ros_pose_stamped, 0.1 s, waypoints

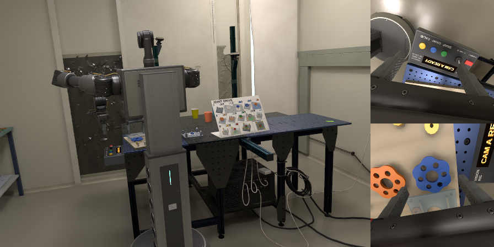R 524 27 87, 0 0 -100, -6 100 0, 97. L 412 265 148, 0 0 -100, 100 0 0, 102. Base. Camera -1632 426 574, 92 -34 -20, -36 -93 -7
right_pose: {position: {x: 0.5236, y: 0.0267, z: 0.0873}, orientation: {x: 0.029, y: -1.000, z: -0.002, w: 0.001}}
right_gripper: {position: 0.0971}
left_pose: {position: {x: 0.4124, y: 0.2652, z: 0.1481}, orientation: {x: 0.707, y: 0.707, z: 0.000, w: 0.000}}
left_gripper: {position: 0.1015}
base: {forward: 0.0000, left: 0.0000, turn_left: 0.000}

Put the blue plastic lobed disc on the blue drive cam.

right_pose: {position: {x: 0.5237, y: 0.0262, z: 0.0469}, orientation: {x: 0.027, y: -1.000, z: 0.000, w: 0.000}}
left_pose: {position: {x: 0.4122, y: 0.2645, z: 0.1479}, orientation: {x: 0.709, y: 0.705, z: 0.001, w: 0.002}}
base: {forward: -0.0007, left: 0.0000, turn_left: -0.001}
